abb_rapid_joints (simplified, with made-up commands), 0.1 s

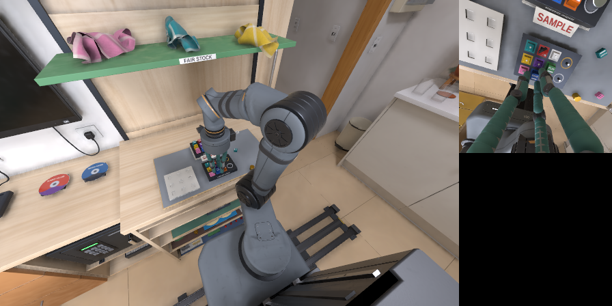R joints 17 -37 -15 128 -22 78 115, 388 20 56, 0 0 -100, 89 -45 0, 24. Torso joints 609. Base. Head -24 48. Camera 12 136 581, 61 -28 -74, -41 -91 0
MoveAbsJ [17.2,-37.4,-14.7,128.3,-22.0,78.2,114.8], v10, fine, tool0;
g_MoveTo 23.7;
Set_torso [608.6];
Set_base [0.0,0.0,0.0];
Set_head [-24.2,47.7];

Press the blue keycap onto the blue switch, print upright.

MoveAbsJ [17.2,-37.4,-14.8,128.0,-22.2,78.6,114.6], v20, fine, tool0;
g_MoveTo 34.5;
Set_base [0.0,0.1,0.0];
